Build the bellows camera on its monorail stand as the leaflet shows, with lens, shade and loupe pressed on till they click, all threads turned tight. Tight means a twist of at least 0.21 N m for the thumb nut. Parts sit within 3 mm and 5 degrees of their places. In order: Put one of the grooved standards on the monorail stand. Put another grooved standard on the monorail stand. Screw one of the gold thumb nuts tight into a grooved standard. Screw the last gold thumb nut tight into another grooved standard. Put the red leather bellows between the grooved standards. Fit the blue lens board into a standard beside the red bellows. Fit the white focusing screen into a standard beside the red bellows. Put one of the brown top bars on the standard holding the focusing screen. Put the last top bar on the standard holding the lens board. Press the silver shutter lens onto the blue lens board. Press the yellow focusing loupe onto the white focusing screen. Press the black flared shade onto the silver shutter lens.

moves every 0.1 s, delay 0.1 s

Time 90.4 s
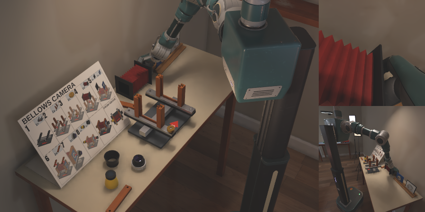C542 R486814662500600500443500582022t515527624i524564626m506564625r490542556l478542551e542694636

Re511509499
R500500498e511510499
Re511510499
R500499498500499500500e513511498
Re515512497
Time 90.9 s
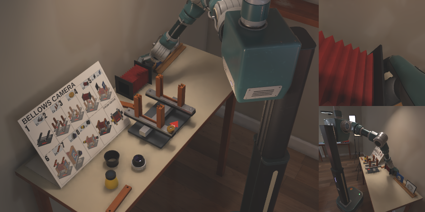C542 R486814662501600500443500582022t515527624i524564626m506564625r490542556l478542551e548698636

R501500499e516514496
Re517516495
R501500498e517517494
Re517519493
Re518520492
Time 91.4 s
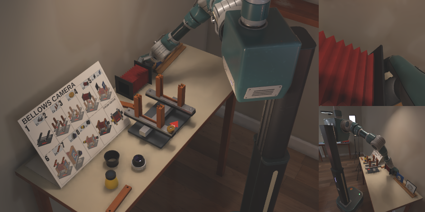C542 R486814662501600500442500582022t515527624i524564626m506564625r490542556l478542551e556704634

Re518522490
R500500498e517524487
Re516526485
Re514524485
R501500499
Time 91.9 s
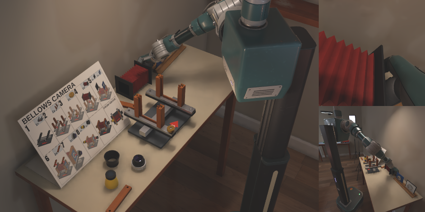C542 R486814662501600500442500582022t515527624i524564626m506564625r490542556l478542551e565714629

hold
hold
hold
R500491498
R499480498500501500500
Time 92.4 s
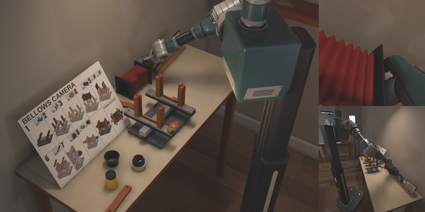C542 R486814662500600500442500582022t515527624i524564626m506564625r490542556l478542551e567717627

R498464500500503501500
R498453501500507501500
R498443502500511500500
R501440499499515500500t503515496i498491497r500501499
R513448485499517500500
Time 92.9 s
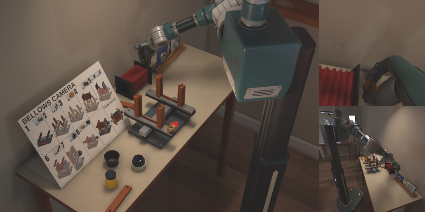C542 R486793663500600500452500588022t515527624i524564626m506564625r490542556l478542551e571706632

R527462468500517500500e530503492
R539479455500516499500e537518482
R542491449500514499500e536521479
R543501447500512500500e532517480
R542506447500511500500t500515496e530513481
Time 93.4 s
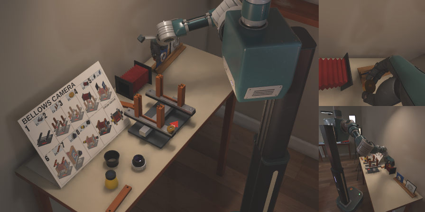C542 R501779646500600500477500597022t517527624i524564626m506564625r490543556l478542551e585707628

R542508447500510500500e528512479
R542509447499509499500e527512478
R542510447499509499500e526512476
R542510448500510499500e525512475
R540509447500510500500e524512473
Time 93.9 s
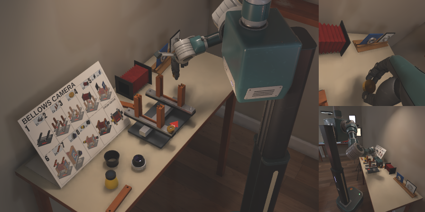C542 R522783620500600500494500600022t516527624i524564626m506564625r490543556l478542551e600714617

R539509446500510500500e523514470
R536508444499511500500e519517466
R530507442499513499500e514524462
R515506442500517500500e500536457
R499504447500519500500e491546447
